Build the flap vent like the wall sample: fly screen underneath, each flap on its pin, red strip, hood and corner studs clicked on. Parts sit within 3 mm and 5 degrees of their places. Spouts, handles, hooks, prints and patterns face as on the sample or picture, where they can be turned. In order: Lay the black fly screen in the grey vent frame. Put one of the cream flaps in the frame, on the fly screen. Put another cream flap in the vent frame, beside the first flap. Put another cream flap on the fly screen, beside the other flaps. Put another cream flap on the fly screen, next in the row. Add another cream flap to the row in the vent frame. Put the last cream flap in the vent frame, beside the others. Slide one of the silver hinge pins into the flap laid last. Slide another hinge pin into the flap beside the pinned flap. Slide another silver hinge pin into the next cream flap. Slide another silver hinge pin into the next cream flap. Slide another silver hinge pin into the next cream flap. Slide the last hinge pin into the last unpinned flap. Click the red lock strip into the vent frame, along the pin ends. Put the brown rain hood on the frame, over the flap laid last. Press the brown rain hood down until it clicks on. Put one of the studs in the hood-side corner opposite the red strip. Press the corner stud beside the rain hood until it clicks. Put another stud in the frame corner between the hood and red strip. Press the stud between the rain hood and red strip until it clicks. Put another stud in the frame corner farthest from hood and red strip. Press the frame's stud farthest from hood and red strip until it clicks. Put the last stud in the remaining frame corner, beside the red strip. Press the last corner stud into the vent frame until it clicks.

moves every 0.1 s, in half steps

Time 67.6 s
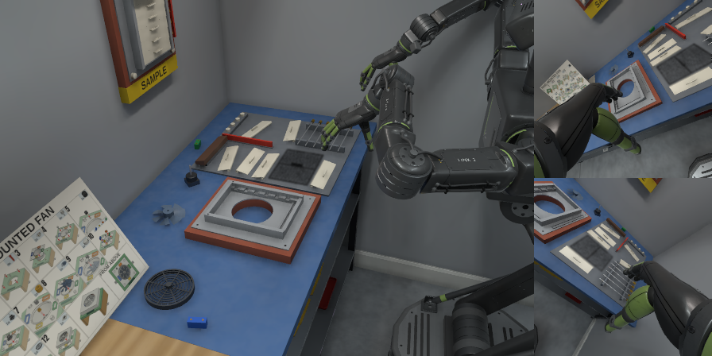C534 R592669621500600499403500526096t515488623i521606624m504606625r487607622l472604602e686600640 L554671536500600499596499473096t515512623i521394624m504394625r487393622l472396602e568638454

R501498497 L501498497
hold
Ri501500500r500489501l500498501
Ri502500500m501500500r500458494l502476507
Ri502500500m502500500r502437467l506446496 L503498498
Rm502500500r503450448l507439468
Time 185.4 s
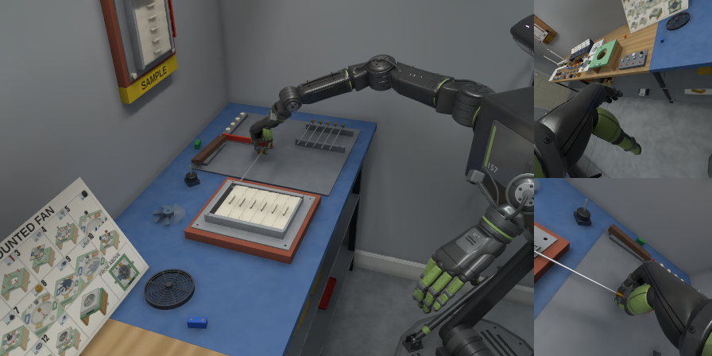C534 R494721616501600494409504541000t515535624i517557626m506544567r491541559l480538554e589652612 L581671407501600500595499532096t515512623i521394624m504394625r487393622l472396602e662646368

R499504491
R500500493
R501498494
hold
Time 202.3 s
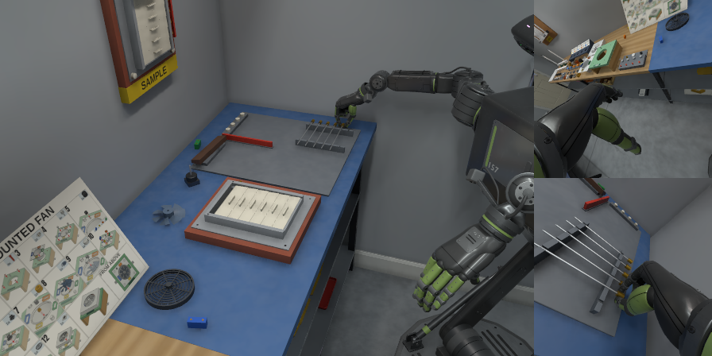C534 R570726670491600504407490537000t515535624i516557625m507543565r491541558l480538554e662670624 L581671408501600500595500531096t515512623i521394624m504394625r487393622l472396602e661647368

R494458494
R470460476
R441468457499500498500
R419480445495500496500e446484516
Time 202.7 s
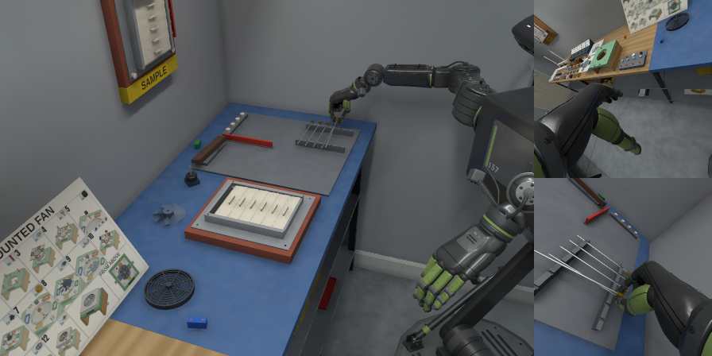C534 R562719664492600503407491537000t515535624i516557625m507543565r491541558l480538554e659666626 L581671408501600500595500531096t515512623i521394624m504394625r487393622l472396602e661647368

R410488439495502496500e436488515
R409494438495502496500e428486514
R412496438497500495500e421484511
R410492439498500497500e416480507
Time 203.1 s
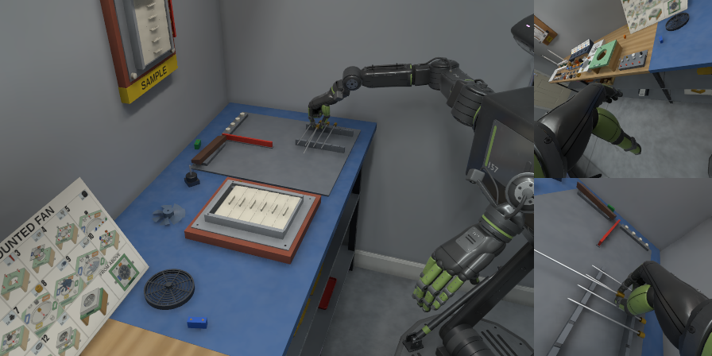C534 R542718651495600499407496537000t515535624i516557625m507543565r491541558l480538554e643663629 L581671408501600500595499531096t515512623i521394624m504394625r487393622l472396602e661646368

R411492436496502498500e416476503
R411494436495502496500e411476496
R412494438495500496500
R412492438496500498500
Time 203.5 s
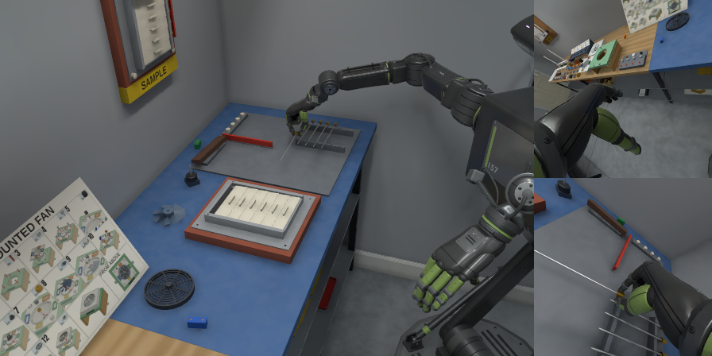C534 R522717637498600496408500538000t515535624i516557625m507543565r491541558l480538554e624657628 L581671408501600500595499531096t515512623i521394624m504394625r487393622l472396602e661647368

R415494439496502498500
R422496439498502497500
R433502438498500497500
R452508438
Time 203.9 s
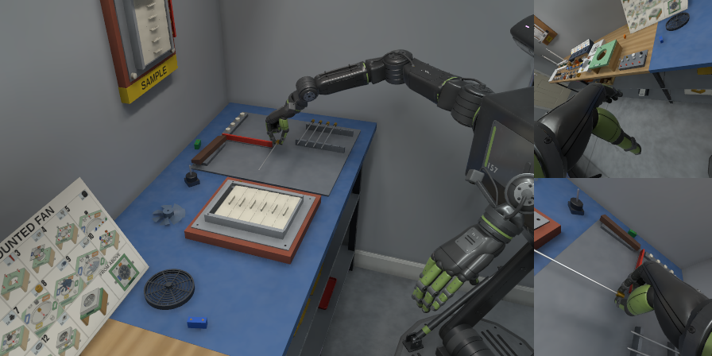C534 R506718624501600494408504539000t515535624i516557625m507543565r491541558l480538554e604652622 L581671408501600500595499531096t515512623i521394624m504394625r487393622l472396602e661647368

R469510441
R481506453
R488500463
R496498479e490494492
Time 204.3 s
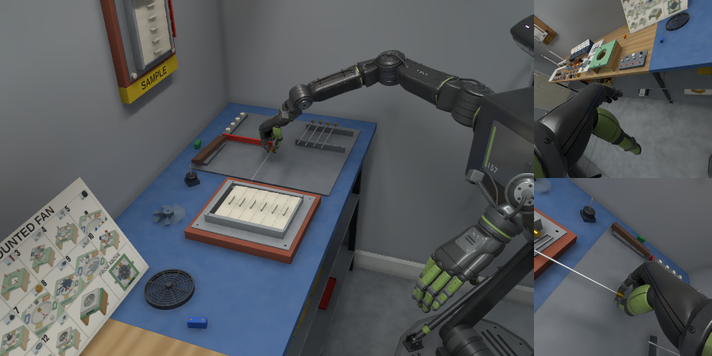C534 R501719614501600494408503539000t515535624i516557625m507543565r491541558l480538554e598651618 L581671408501600500595499531096t515512623i521394624m504394625r487393622l472396602e661647368

Re495494496
R502496499
hold
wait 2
R504496499
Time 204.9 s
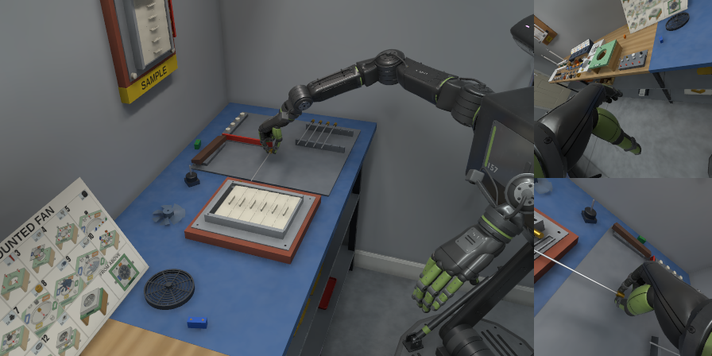C534 R501719614501600494408503539000t515535624i516557625m507543565r491541558l480538554e597650618 L581671408501600500595499531096t515512623i521394624m504394625r487393622l472396602e661647368

hold
hold
hold
R502502496500502500500
R500508493500504500500
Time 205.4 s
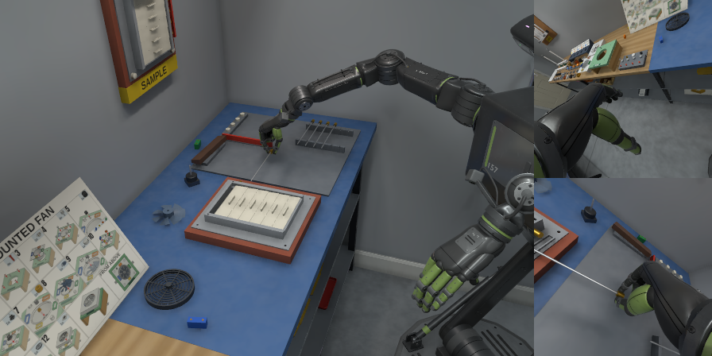C534 R502720614501600494408503540000t515535624i516557625m507543565r491541558l480538554e597650618 L581671408501600500595499531096t515512623i521394624m504394625r487393622l472396602e661647368

R501510490500504500500
R500508488
R498504489
R500500493
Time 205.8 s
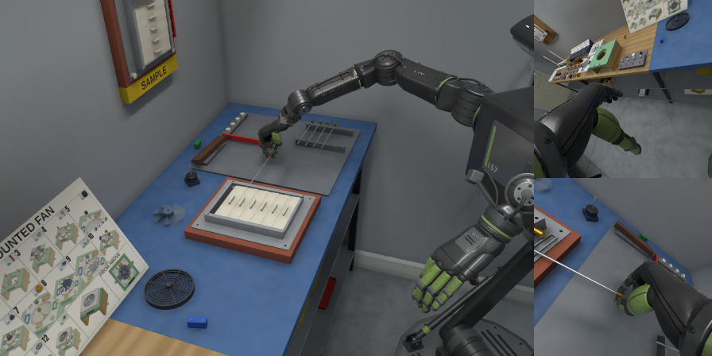C534 R501722612501600494409503541000t515535624i516557625m507543565r491541558l480538554e596650617 L581671408501600500595499531096t515512623i521394624m504394625r487393622l472396602e661647368

R501498494
hold
hold
hold
R499498496
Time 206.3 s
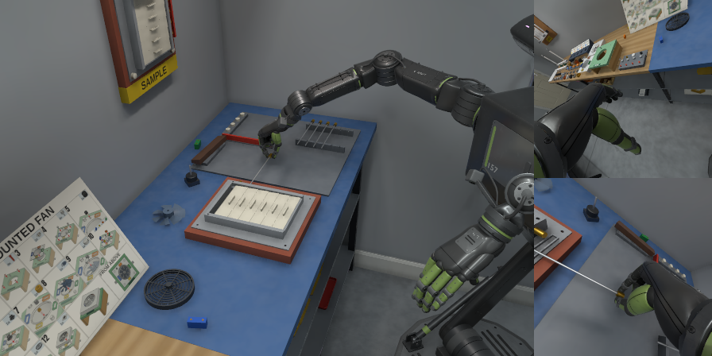C534 R501722611501600494409503541000t515535624i516557625m507543565r491541558l480538554e595650617 L581671408501600500595499531096t515512623i521394624m504394625r487393622l472396602e661647368

R497498492
R499498491
R499496491
R499496491
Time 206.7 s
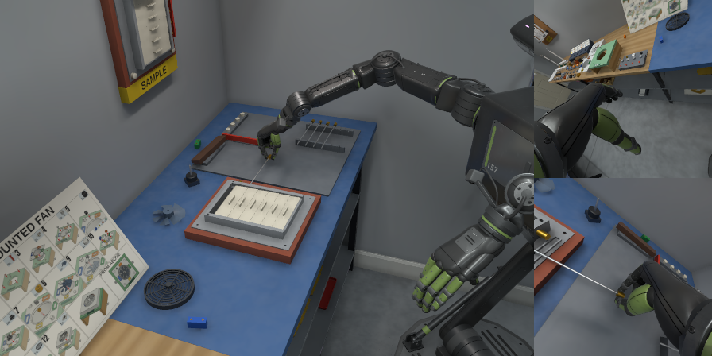C534 R500723610501600494409503541000t514535624i516557625m507543565r491541558l480538554e594650616 L581671408501600500595499531096t515512623i521394624m504394625r487393622l472396602e661647368

R500496493
R500496493
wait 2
R501494497
R503494501
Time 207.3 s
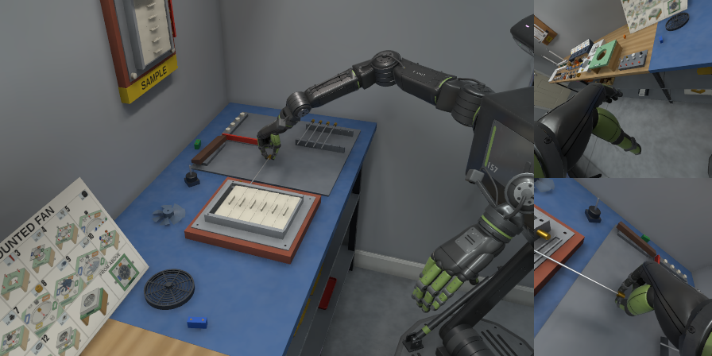C534 R500723610501600494409504541000t514535624i516557625m507543565r491541558l480538554e594650616 L581671408501600500595499531096t515512623i521394624m504394625r487393622l472396602e661647368

R504496502
R505496504
R503498505
hold
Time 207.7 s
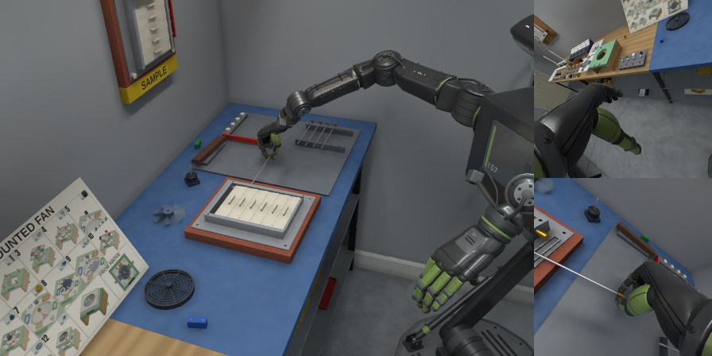C534 R500723611501600493409503541000t514535624i516557625m507543565r491541558l480538554e595650616 L581671408501600500595499531096t515512623i521394624m504394625r487393622l472396602e661647368

R503496501
hold
hold
hold
R506496501498502501500
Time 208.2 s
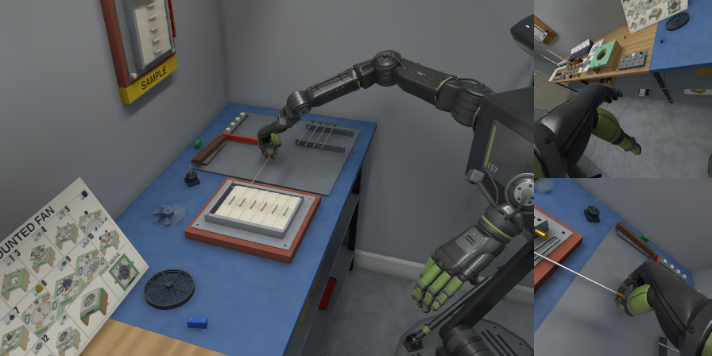C534 R500723611501600493409503541000t514535624i516557625m507543565r491541558l480538554e595650616 L581671408501600500595499531096t515512623i521394624m504394625r487393622l472396602e661647368

R507496503
R504496502498502501500
R503496501
hold
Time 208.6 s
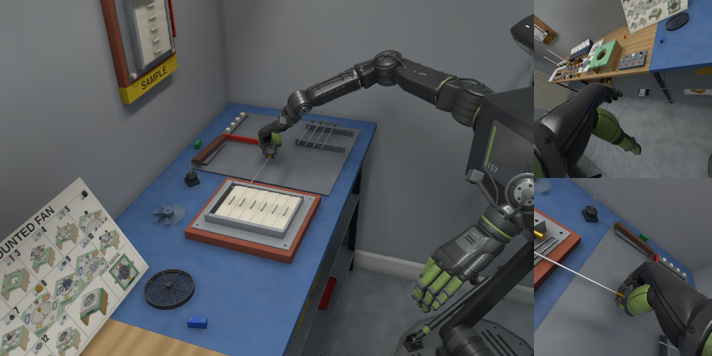C534 R501722611500600492409503542000t514535624i516557625m507543565r491541558l480538554e595650617 L581671408501600500595499531096t515512623i521394624m504394625r487393622l472396602e661647368

hold
hold
R502498496
R501500494
R500498493
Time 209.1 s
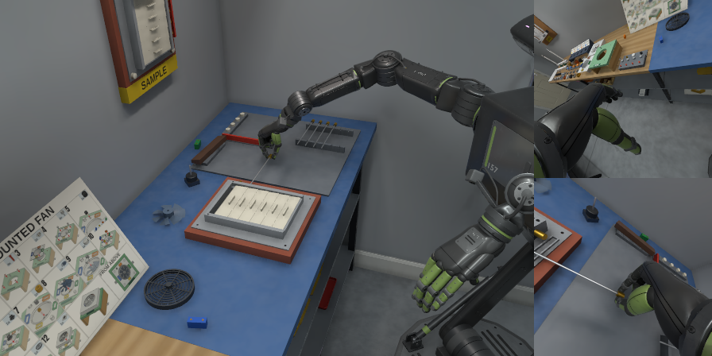C534 R501723611500600492409503542000t514535624i516557625m507543565r491541558l480538554e595650617 L581671408501600500595499531096t515512623i521394624m504394625r487393622l472396602e661647368

R499496491
R499496491
R500496493
R501496494
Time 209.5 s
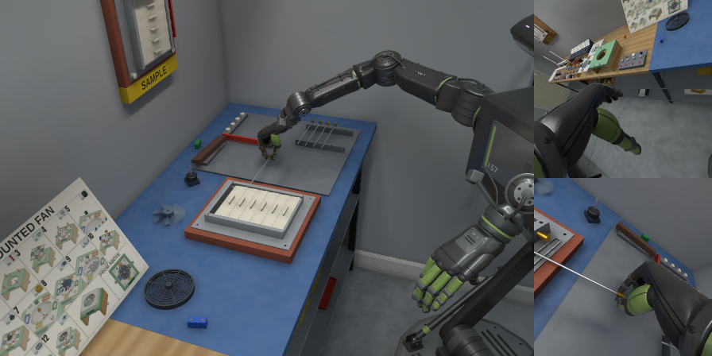C534 R500723609500600492410503542000t514535624i516557625m507543565r491541558l480538554e595650616 L581671408501600500595499531096t515512623i521394624m504394625r487393622l472396602e661647368

hold
hold
hold
R498496494
R497496488
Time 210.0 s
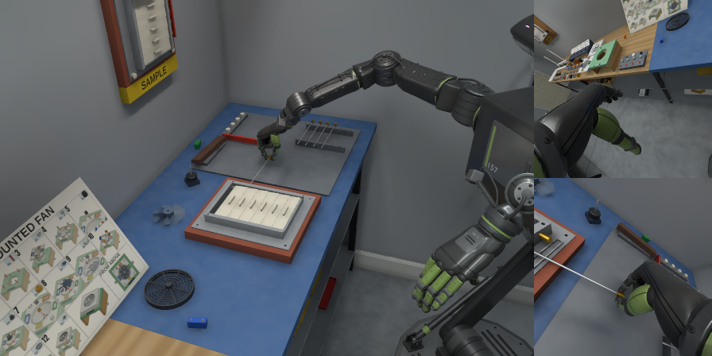C534 R500723608500600492409503542000t514535624i516557625m507543565r491541558l480538554e594650616 L581671408501600500595499531096t515512623i521394624m504394625r487393622l472396602e661647368

R496496483
R497496485
R499496491
hold
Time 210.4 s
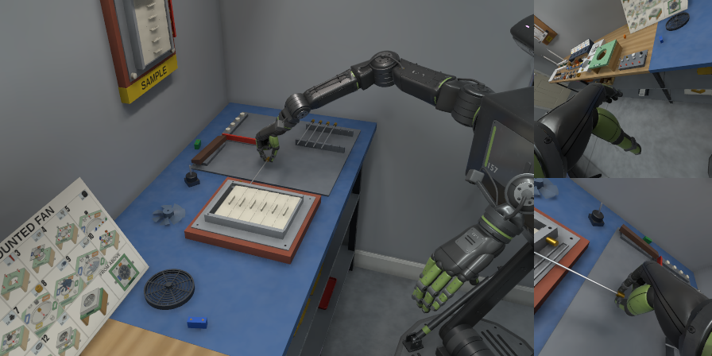C534 R499723606500600492409503542000t514535624i516557625m507543565r491541558l480538554e593650615 L581671408501600500595499531096t515512623i521394624m504394625r487393622l472396602e661647368

hold
R495496482
R488496463
R481496441e465488472
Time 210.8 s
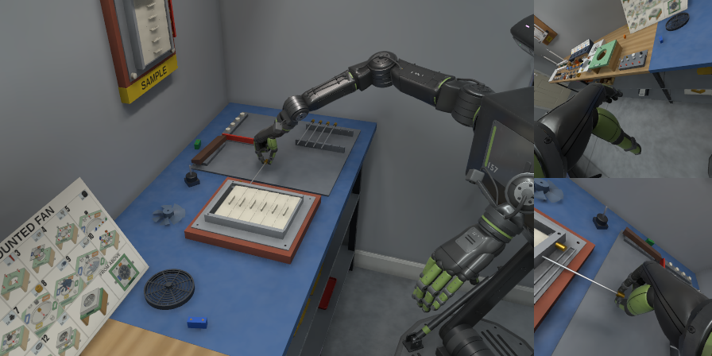C534 R497723601500600492410504542000t514535624i516557625m507543565r491541558l480538554e591650613 L581671408501600500595499531096t515512623i521394624m504394625r487393622l472396602e661647368

R475496428
R468494418
R470498417
R472494420
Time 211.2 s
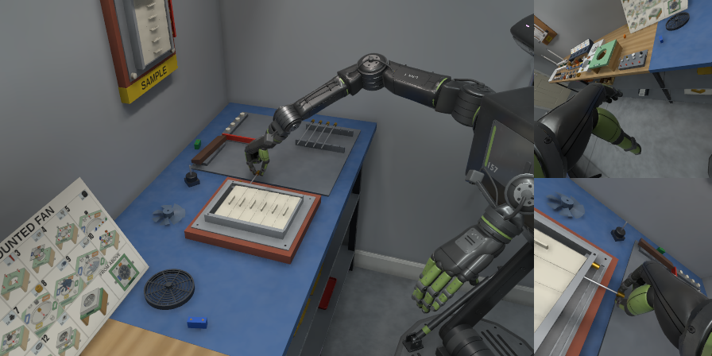C534 R490722583500600492409504542000t514535624i516557625m507543565r491541558l480538554e581648605 L581672408501600500595499531096t515512623i521394624m504394625r487393622l472396602e661646368

R475494428
R482494443
R486494457
R489494469
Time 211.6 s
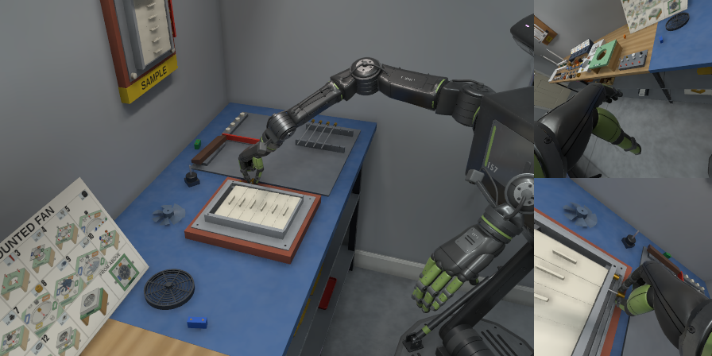C534 R486722574501600493410504543000t514535624i516556625m507543565r491541558l480538554e575648597 L581671408501600500595499531096t515512623i521394624m504394625r487393622l472396602e661646368

R490494471l500500501
R490494466i501494498
R490494466e489492483
R499498496500500500500e497500499 B500500500
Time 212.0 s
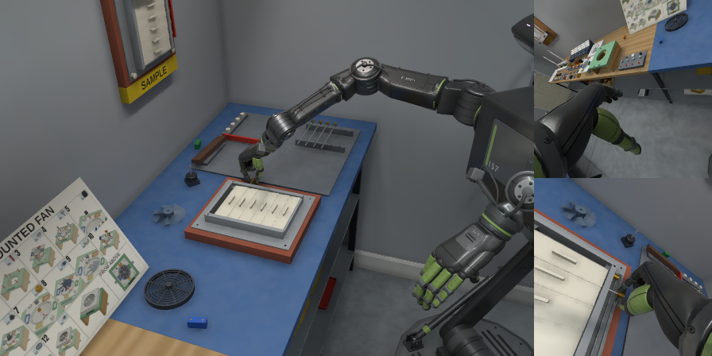C534 R486722574501600494411504545000t514535624i516557625m507543565r491541558l479538555e574648595 L581671409501600500595500531096t515512623i521394624m504394625r487393622l472396602e661646368

hold
hold
hold
Ri501495499
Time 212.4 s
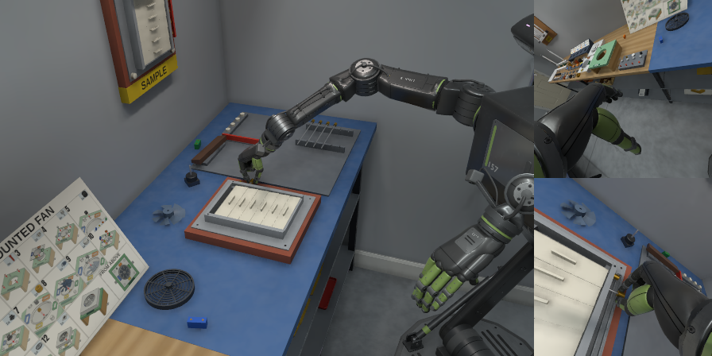C534 R486722574502600495411504545000t514536624i516558625m507543565r491541558l479538555e574648595 L581671408501600500595499531096t515512623i521394624m504394625r487393622l472396602e661646368

hold
hold
Rt502509497
Rt502508497i501495498
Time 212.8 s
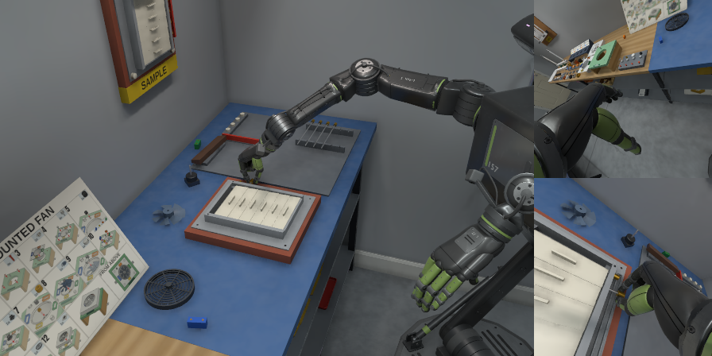C534 R486722574502600495411504545000t514536623i516558626m507543565r491541558l479538555e574648596 L581671408501600500595499531096t515512623i521394624m504394625r487393622l472396602e661646368

Rt501504499i501498499
Rt500499500i500501500
Rt500497500i500503500
Rt500497500
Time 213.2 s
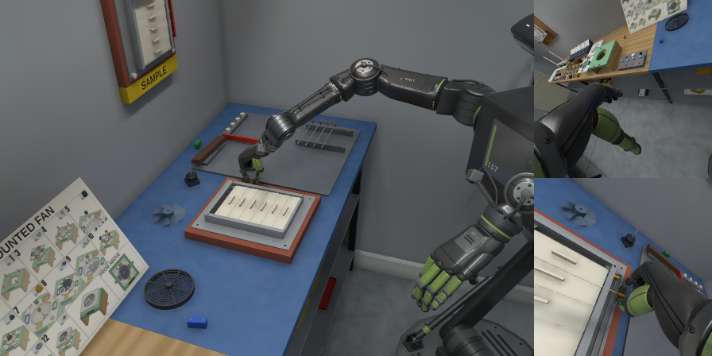C534 R486722574502600494411504545003t514534623i516560625m507543565r491541558l479538555e574648596 L581671408501600500595499531096t515512623i521394624m504394625r487393622l472396602e661646368

R501486497
R502474499
R513470508504494502500t500501500i499502500r500500501
R528478525508488505500t501500500i500501500m500500502r500500502l500500503
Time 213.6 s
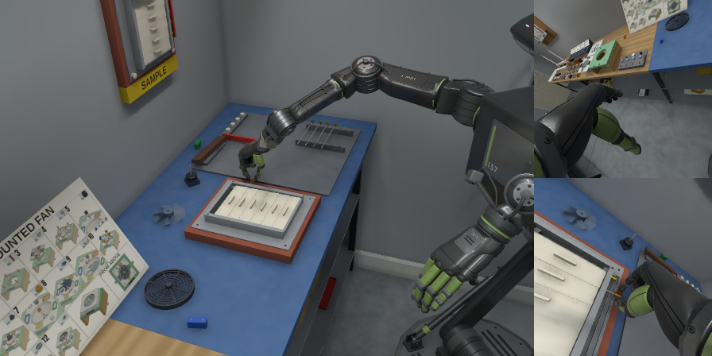C534 R487718575500600496409502542005t514533624i515562625m507543565r491541558l479538555e575647597 L581672408501600500595499531096t515512623i521394624m504394625r487393622l472396602e661646368

R532484527508488505500t501500501i500501500
R526492521505490504500t501499501m500500506r500499506l500501503
R515494512504494502500l500501503
R509496506503496501500m500500505r499499505l500500501
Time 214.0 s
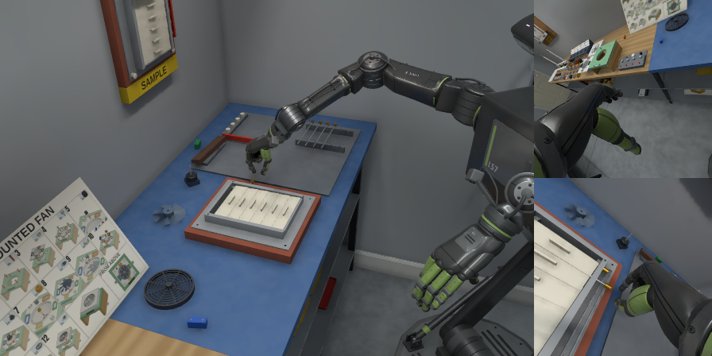C534 R492717579498600500407498536006t515532624i516563626m507543571r491540564l479539559e581646604 L581671408501600500595499531096t515512623i521394624m504394625r487393622l472396602e661646368

Ri500499500l500500501
Rm499500502
Rm499500502
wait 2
R501508497
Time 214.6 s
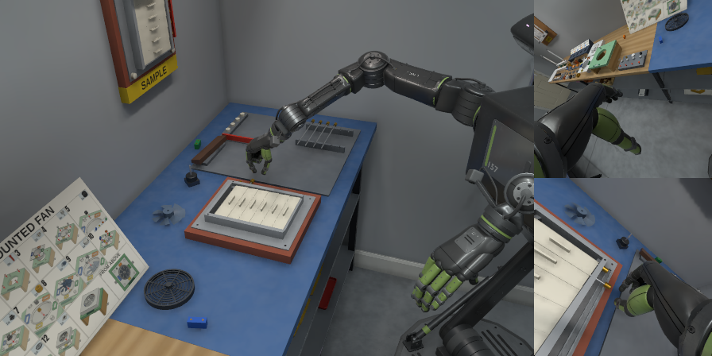C534 R492717579498600500407498536005t515532624i516562626m506543574r490540566l478539559e581646605 L581671408501600500595499531096t515512623i521394624m504394625r487393622l472396602e661646368

R501520494
R498522487
R493514478501502502500
R490504471
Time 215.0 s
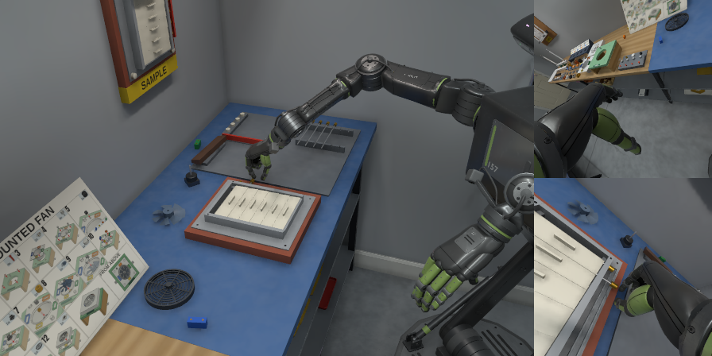C534 R491721576498600501407498536005t515532624i516562626m506543574r490540566l478539559e579648602 L581671408501600500595499531096t515512623i521394624m504394625r487393622l472396602e661646368

R491498468
R492496474
R496498483
R499498491
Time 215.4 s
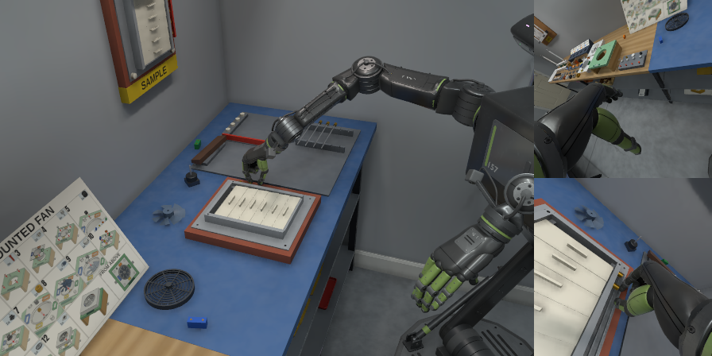C534 R489721571498600501407497536005t515532624i516562626m506543574r490540566l478539559e576648599 L581671408501600500595499531096t515512623i521394624m504394625r487393622l472396602e661646368

R499498496
hold
hold
Ri499500500
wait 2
R502498496i500501500
hold
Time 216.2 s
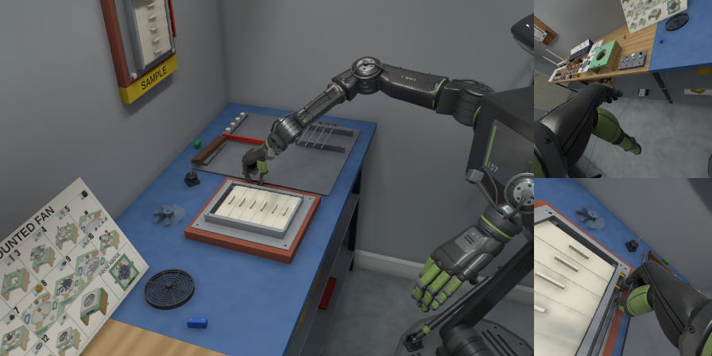C534 R489721570498600501407497537005t515532624i515562626m506543574r490540566l478539559e576648598 L581671408501600500595499531096t515512623i521394624m504394625r487393622l472396602e661646368

hold
R507494510
R510490522
R512480530e519490521
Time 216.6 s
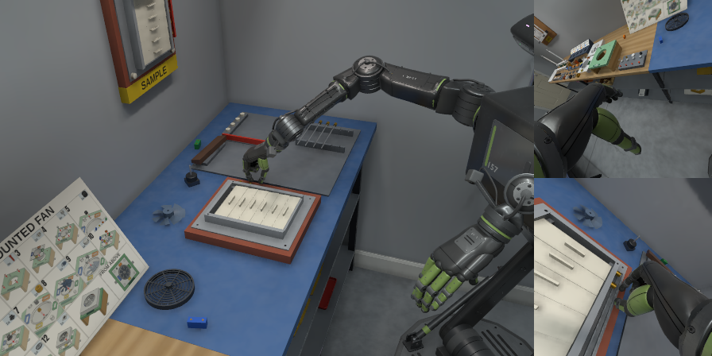C534 R490720573498600501407497536006t515532624i515562626m506543574r490540566l478539559e577648600 L581672408501600500595499531096t515512623i521394624m504394625r487393622l472396602e661646368

R512474526e516486518
R510478515
R504488507
hold
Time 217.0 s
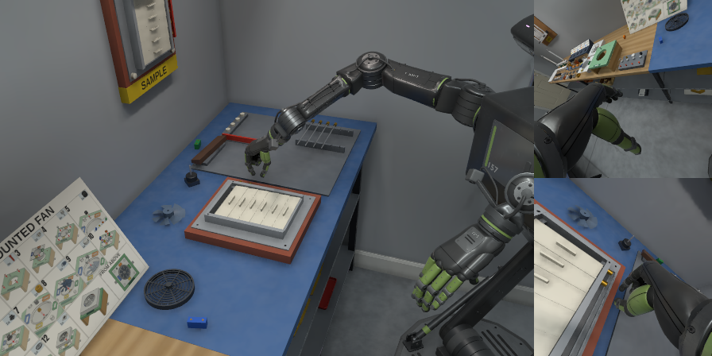C534 R491717576497600501407497536006t515532624i515562626m506543574r490540566l478539559e580646603 L581671408501600500595499531096t515512623i521394624m504394625r487393622l472396602e661646368

hold
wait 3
R503496501
R504496502
hold
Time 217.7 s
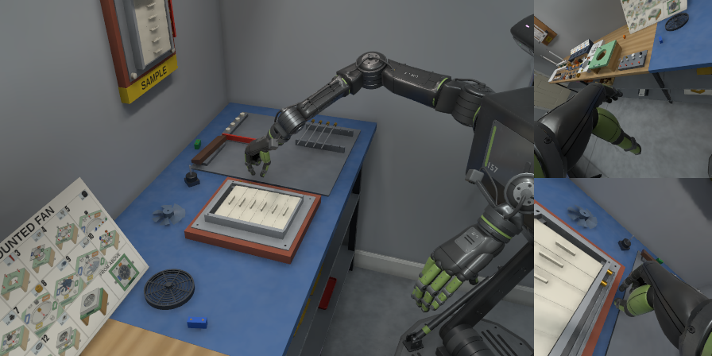C534 R491717576498600501407497536006t515532624i515562626m506543574r490540566l478539559e580646603 L581671408501600500595499531096t515512623i521394624m504394625r487393622l472396602e661646368

hold
hold
R502480499
R505464504
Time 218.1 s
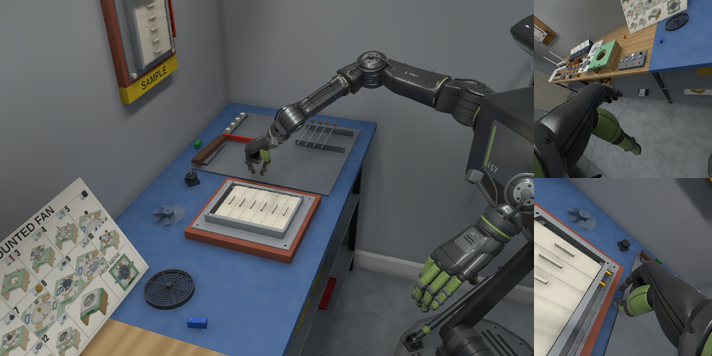C534 R491714576497600501407497536006t515532624i515562626m506543574r490540566l478539559e580646603 L581671408501600500595499531096t515512623i521394624m504394625r487393622l472396602e661646368

R522458526
R542464549
R555480569
R560496578501500502500
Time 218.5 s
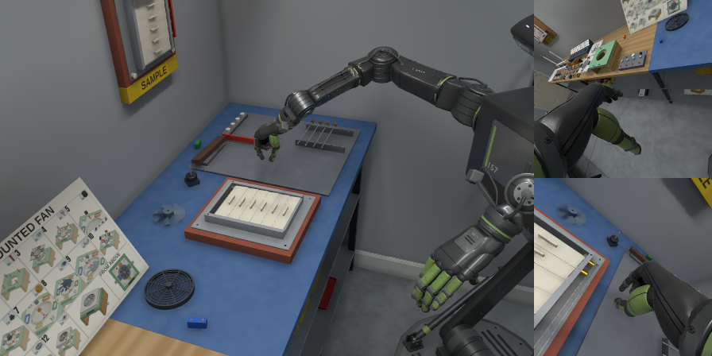C534 R500709588497600501407497536006t515532624i515562626m506543574r490540566l478539559e590646612 L581671408501600500595499531096t515512623i521394624m504394625r487393622l472396602e661646368

R564504583501500502500
R562504581501500502500
R562504581501500502500
R564504580
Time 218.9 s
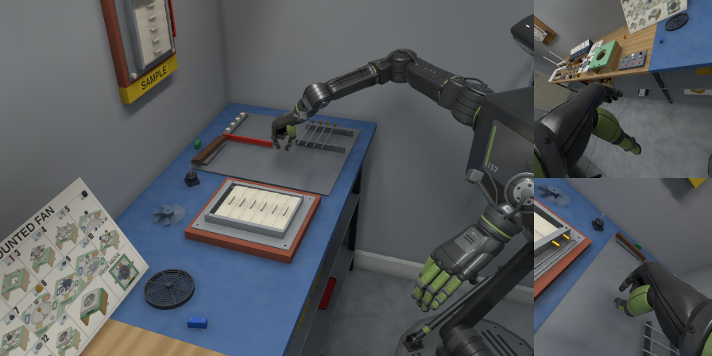C534 R513710606495600502407495536006t515532624i515562626m506543574r490540566l478539559e607651623 L581671408501600500595499531096t515512623i521394624m504394625r487393622l472396602e661646368

R564504580501500502500
R563504578e584532522
R564504580501500502500e582536516
R563504578e580536510
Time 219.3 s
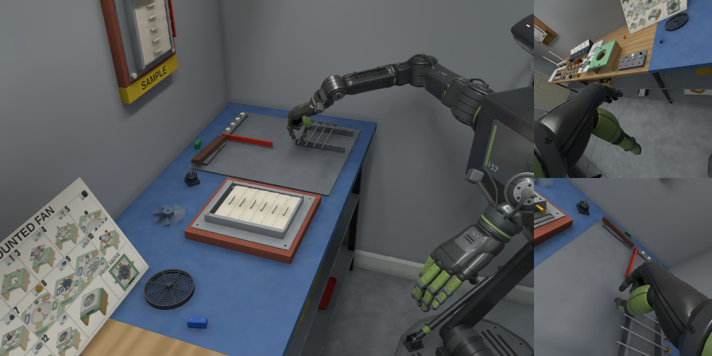C534 R527712624494600502407494536006t515532624i515562626m506543574r490540566l478539559e626659629 L581671408501600500595499531096t515512623i521394624m504394625r487393622l472396602e661646368

R562504581501500502500
R562502581
R564504580
R561504579501500502500
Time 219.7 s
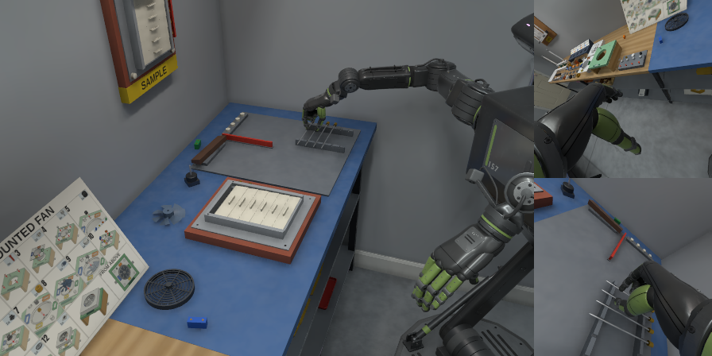C534 R540713642493600502407493536006t515532624i515562626m506543574r490540566l478539559e641664629 L581671408501600500595499531096t515512623i521394624m504394625r487393622l472396602e661646368

R561504579e553518494
R561504579501502502500e548516493
R561502579e542514492
R560504578501500502500e533510493
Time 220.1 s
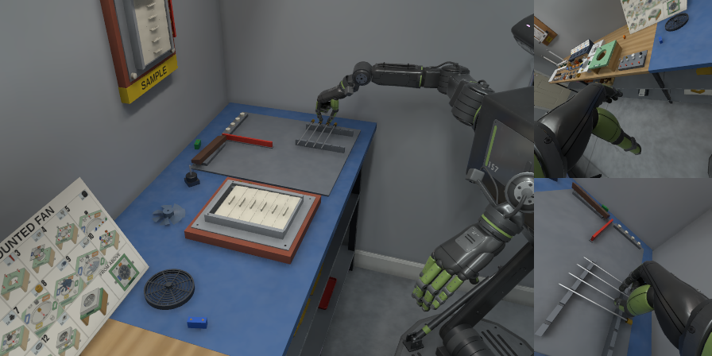C534 R554715660492600503407491537006t515532624i515562626m506543574r490540566l478539559e651667628 L581671408501600500595500531096t515512623i521394624m504394625r487393622l472396602e661646368

R557510573e528512491
R552516564501500502500e517514494
R536522544
R519526526
